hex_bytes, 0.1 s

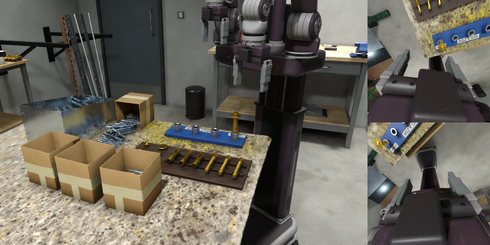R 116 172 1225, 0 100 0, -65 0 76, 94. L 207 269 931, 0 100 0, -65 0 76, 94. Base. Camera 509, -1 39 92, 100 2 0

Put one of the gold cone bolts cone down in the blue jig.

80680A8028008008000008068098008008008000008A07528B7
